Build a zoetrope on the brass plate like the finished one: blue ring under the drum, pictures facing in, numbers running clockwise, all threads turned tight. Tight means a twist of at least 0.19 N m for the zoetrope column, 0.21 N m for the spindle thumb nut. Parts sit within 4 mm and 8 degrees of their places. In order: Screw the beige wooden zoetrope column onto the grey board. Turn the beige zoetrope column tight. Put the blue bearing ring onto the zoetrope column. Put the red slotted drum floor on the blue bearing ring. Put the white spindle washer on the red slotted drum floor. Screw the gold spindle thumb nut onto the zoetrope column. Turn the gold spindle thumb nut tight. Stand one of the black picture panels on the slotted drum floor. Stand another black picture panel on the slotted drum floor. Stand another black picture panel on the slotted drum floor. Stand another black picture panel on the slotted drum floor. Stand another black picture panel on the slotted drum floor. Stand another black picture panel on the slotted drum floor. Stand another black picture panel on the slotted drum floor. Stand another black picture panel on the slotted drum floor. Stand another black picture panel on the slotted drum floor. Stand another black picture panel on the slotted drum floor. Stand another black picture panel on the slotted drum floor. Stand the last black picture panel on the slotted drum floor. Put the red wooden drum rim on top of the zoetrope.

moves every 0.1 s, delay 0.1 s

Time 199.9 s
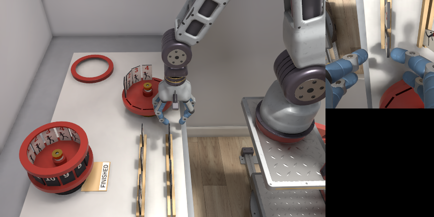C546 R509669406500600500400500497029t518477646i518523647m482541647r482459646e562528407

hold
R494509500
R488518500
R490523500
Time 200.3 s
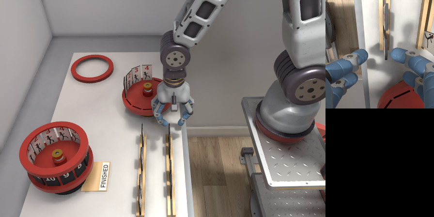C546 R507673406500600500400500497029t518477646i518523647m482541647r482459646e557530407

R496520500
R499513500
hold
hold
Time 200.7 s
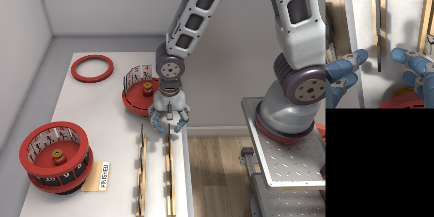C546 R506679406500600500400500497029t518477646i518523647m482541647r482459646e550533407

R500500500
Rt500505501i500497500
Rt500504501i500497501
Rt500504501
Rt500506500i500497500
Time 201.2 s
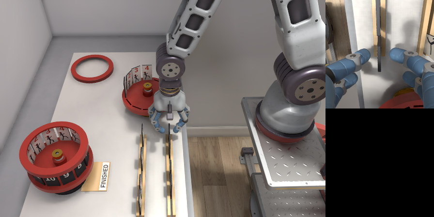C546 R506679406500600500400500497023t518481647i518520648m482541647r482459646e550533407

Rt500507500i500495500
Rt500507499
Rt500508498i500495499
Ri500495499
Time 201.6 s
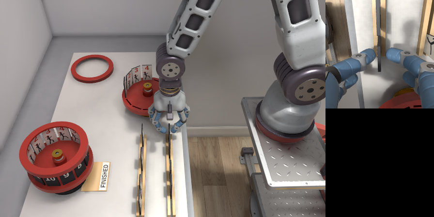C546 R506679406500600500400500497010t518490647i518516648m482541647r482459646e550533407

Rt500504499i500495499
Rt500502500i500495499
Ri500495499
Ri500495499
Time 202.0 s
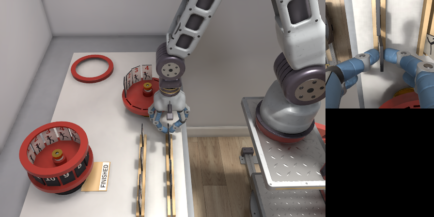C546 R506679406500600500400500497002t518493646i518511647m482541647r482459646e550533407

Rt500502500i500495499
R500498500i500494498
R500488500t501503499i500494498
R500475500i500493497
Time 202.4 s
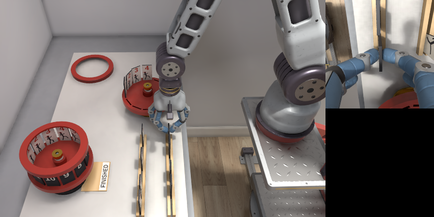C546 R506677406500600500400500497001t518493647i518510647m482541647r482459646e553532407

R500461500t501504498
R500453501500502500500
R500450505500507500500
R499452512500513500500
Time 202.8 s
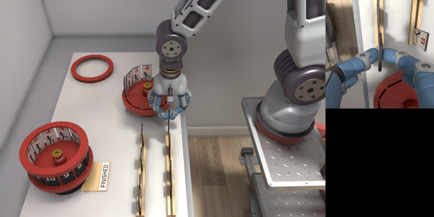C546 R506657407499600500400499502000t519493646i518509647m482541647r482459646e570526407

R498459523500526500500
R497467533500538500500
R497478539500545499500
R497488542500548499500
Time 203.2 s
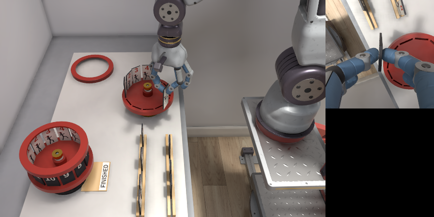C546 R505643419499600500414500550000t519493646i518509647m482541647r482459646e580524409

R496494543500548500500
R496496543501548500500
R497497542501549500500
R496497542501549500500
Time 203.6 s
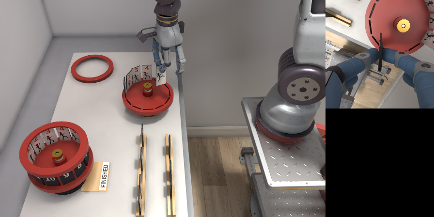C546 R503641438499600499469500595000t519493646i518509647m482541647r482459646e577524414

R497496542501548500500
R497497540500546500500
R498497532500537500500
R498498523501526500500
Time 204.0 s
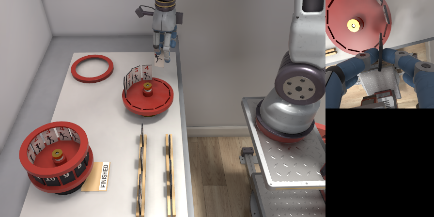C546 R502639455499600499534501594000t519493646i518509647m482541647r482459646e573526419

R499499512501514500500
hold
hold
hold
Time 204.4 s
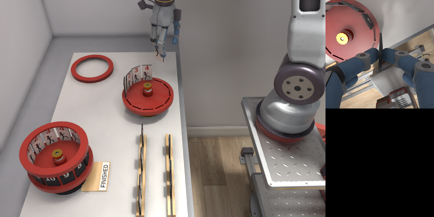C546 R502639458499600500545501589000t519493646i518509647m482541647r482459646e573526420

R499514496500496499500
R498529493499492498500
R497538492
R497538493500498500500
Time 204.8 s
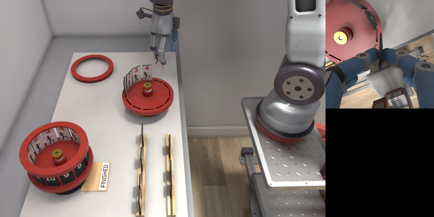C546 R501649456501600499539500592000t519493646i518509647m482541647r482459646e566528423

R498531496
R500522499
R500516500
R500513500
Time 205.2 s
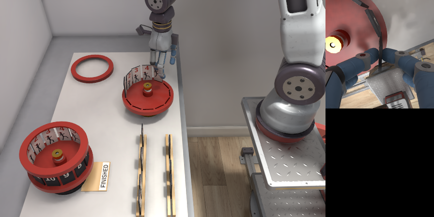C546 R500660455501600499538500592000t519493646i518509647m482541647r482459646e560531425

R500507500
hold
R500500500
hold
Rt500496499i500503500
hold
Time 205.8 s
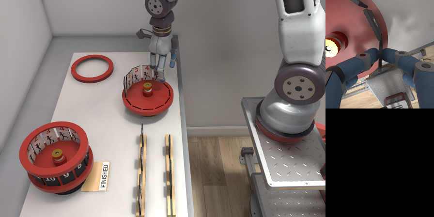C546 R501662455501600499539500592000t519493646i518509647m482541647r482459646e559531426

Rt500496499
Rt500496499i500503499
Rt499494500i500503499
Rt499492501
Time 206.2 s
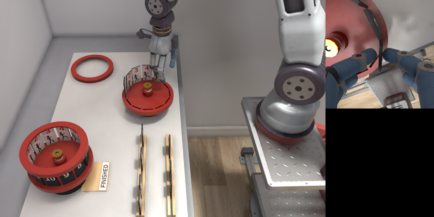C546 R501662455501600499539500592009t519488645i518512646m482541647r482459646e559531426

Rt499491502i500504500
Ri500505501
Rt500496501i500505501
Ri500505501
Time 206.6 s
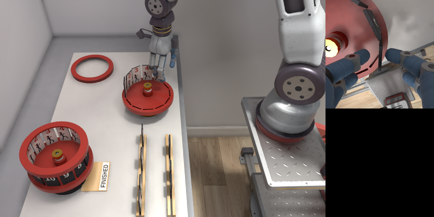C546 R501662455501600499539500592023t518478647i518517646m482541647r482459646e559531426

Ri500505500
Ri500504500
hold
hold
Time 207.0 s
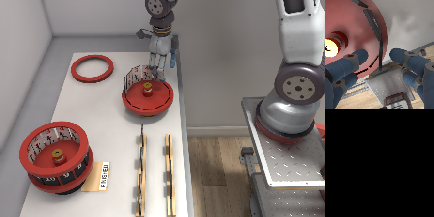C546 R501662455501600499539500592029t518477647i518522646m482541647r482459646e559531426

hold
R500486500
R499474497500498500500
R498475481500489500500
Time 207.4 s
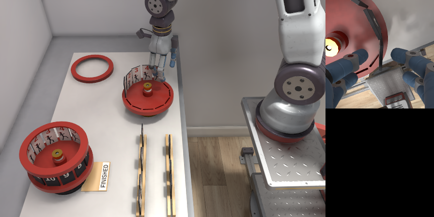C546 R501658454501600499538500592029t518477647i518523646m482541647r482459646e562530424

R495486464500479500500
R495497453500472500500
R494507449500469500500
R493510447499468500500
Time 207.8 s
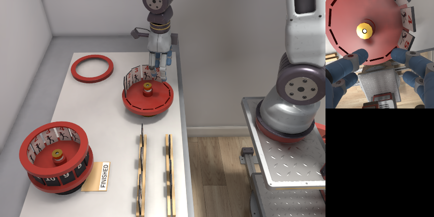C546 R499653439501600500506500600029t518477647i518523646m482541647r482459646e565528416

R494510447499468500500
R494510447499468500500
R494511447499468501500
R494511447499468501500
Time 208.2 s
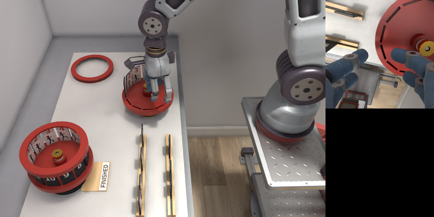C546 R496658415501600501459500591029t518477647i518523646m482541647r482459646e561528409

R494511447499468500500
R493510447499468500500
R493510448499468500500
R493510448499469500500
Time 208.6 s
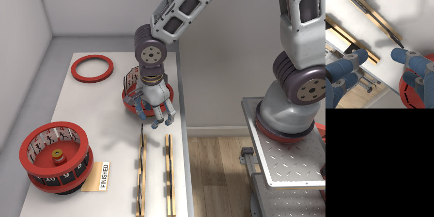C546 R493662392500600501421500562029t518477647i518523646m482541647r482459646e556531400

R493511447499469500500
R494510448499469501500
R494510451499470501500
R495508460499476500500
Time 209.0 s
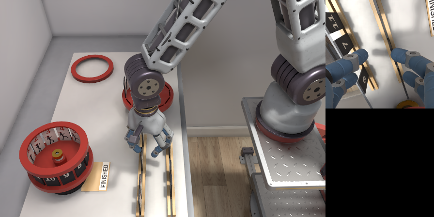C546 R490667370499600500402499519029t518477647i518523646m482541647r482459646e550535390

R496506471499483500500
R498503485499491500500
hold
hold
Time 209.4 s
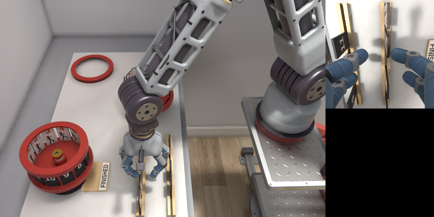C546 R489669359500600500400500497029t518477647i518523646m482541647r482459646e547537385

R500500500500500500500
R500500500
R499501500
R494508500
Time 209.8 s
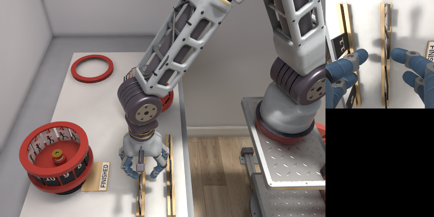C546 R489669359500600500400500497029t518477647i518523646m482541647r482459646e547537385

R488517500
R490522500
R496521500
R500513500
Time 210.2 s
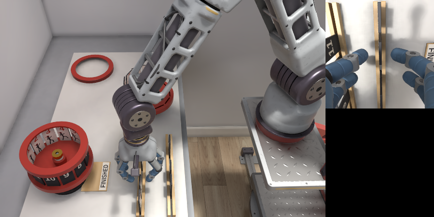C546 R485676359500600500400500498029t518477647i518523646m482541647r482459646e540542383

hold
hold
R500500500
Rt500505501i500497501
hold
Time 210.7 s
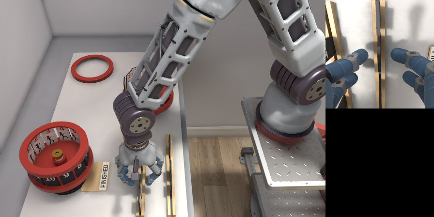C546 R485678359500600500400500498028t518478647i518523647m482541647r482459646e540542383

Rt500505501
Rt500507499i500497500
Rt500508499i500496500
Rt500508498i500496500
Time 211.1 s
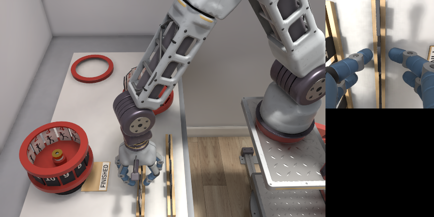C546 R485678359500600500400500498016t518487647i518519647m482541647r482459646e540542383

Rt500507498i500496500
Ri500496500
Rt500503500i500495499
Ri500495499
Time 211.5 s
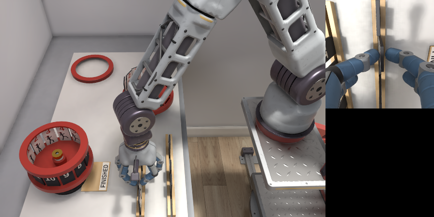C546 R485678359500600500400500498004t518494645i518514647m482541647r482459646e540542383

Ri500495499
Ri500495499
Rt500500499i500495499
R500498500i500495498
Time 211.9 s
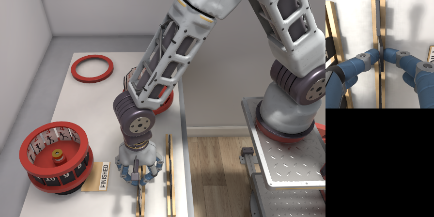C546 R485678359500600500400500498001t518493646i518511647m482541647r482459646e540542383

R500487500i500494498
R500473500t501502499i500494497
R500459501500501500500i500494497
R501451503500503500500t501504499i500494497
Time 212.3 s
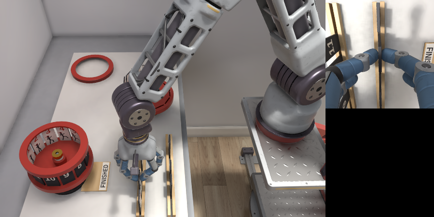C546 R485668359499600500400499498001t519492646i518509646m482541647r482459646e546538386

R503449512500510500500
R506454522500518500500
R509465534500528500500
R511476543500536499500
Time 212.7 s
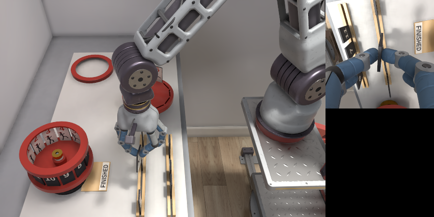C546 R488648368499600499403499524000t519493646i518509646m482541647r482459646e560530394

R513486550500541499500
R513492552501543500500
R514495552501544500500
R514496551501544499500
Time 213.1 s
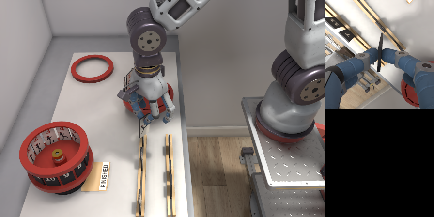C546 R494644390499600499436500577000t519493646i518509646m482541647r482459646e570526403

R514496552500543499500
R513496552501543500500
R513495552501543500500
R513495552501543500500
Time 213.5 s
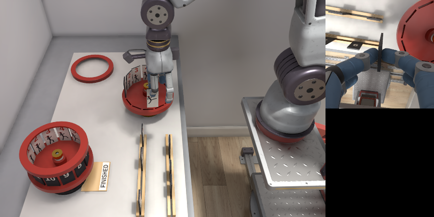C546 R500642413500600499496501600000t519493646i518509646m482541647r482459646e576524409

R514495552501544500500
R514496551501544500500
R513496551501543499500
R512496549501540499500
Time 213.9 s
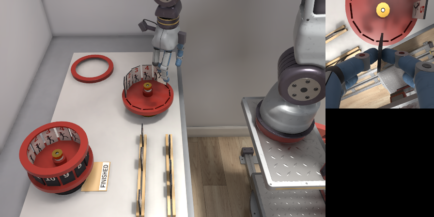C546 R506640435499600499558501582000t519493646i518509646m482541647r482459646e580524412

R509496540501533500500
R507497529501524500500
R504499515501512500500
hold
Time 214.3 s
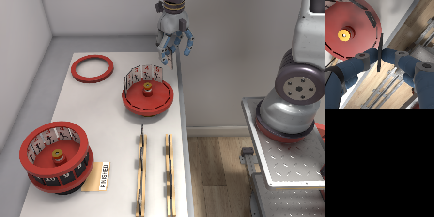C546 R509639448499600500583501555000t519493646i518509646m482541647r482459646e580524415

hold
hold
R499510499498496502500
R499521499496492504500
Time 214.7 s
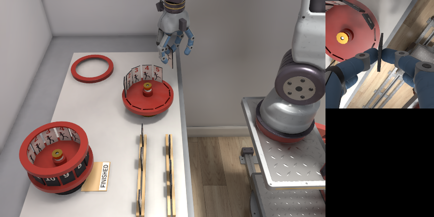C546 R509640448498600499582502557000t519493646i518509646m482541647r482459646e580524415

R496530497497494503500
R494533495
R494531496
R498525499
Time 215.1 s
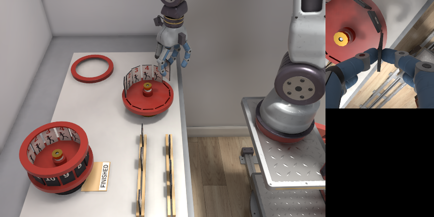C546 R507654447496600496579506561000t519493646i518509646m482541647r482459646e571526419

R500518500
R500513500
R500511500
R500510500
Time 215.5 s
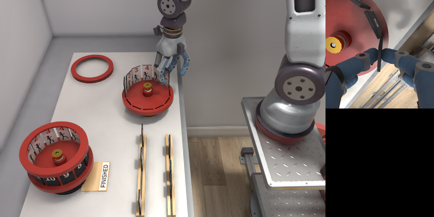C546 R506660447496600496579506561000t519493646i518509646m482541647r482459646e566528422

R500506500
hold
hold
hold
Rt500496499i500503500
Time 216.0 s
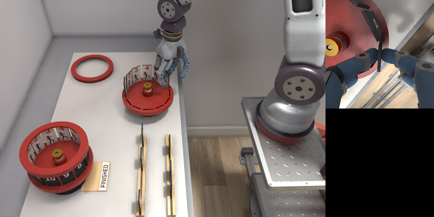C546 R506662447495600496579506561000t519493646i518509646m482541647r482459646e565528422

hold
Rt500496499
Rt500496499i500503499
Rt499493500i500503499
Rt499492501i500504500
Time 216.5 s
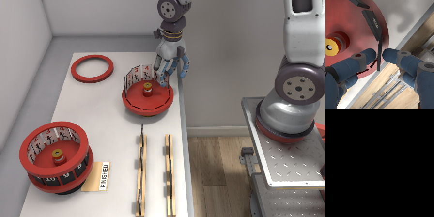C546 R506662447495600496579506561009t519487645i518512645m482541647r482459646e565528422

Rt499491502i500505501
Ri500506501
Ri500506501
Ri500505501
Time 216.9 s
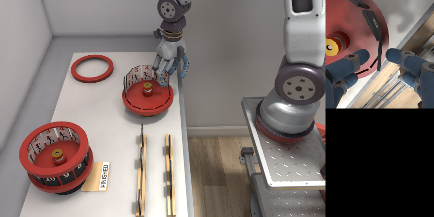C546 R506662447495600496579506561024t518478647i518518646m482541647r482459646e565528422

Ri500504501
hold
hold
hold
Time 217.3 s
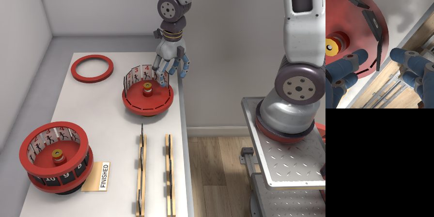C546 R506662447495600496579506561029t518477647i518522647m482541647r482459646e565528422

hold
R500485499500499500500
R500473496500496500500
R501476480500481500500
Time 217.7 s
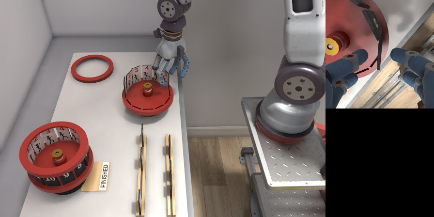C546 R506658446495600496578506562029t518477647i518522647m482541647r482459646e570527420

R501490462500463499500
R502501450501452499500
R502509447501449499500
R502513446501448500500
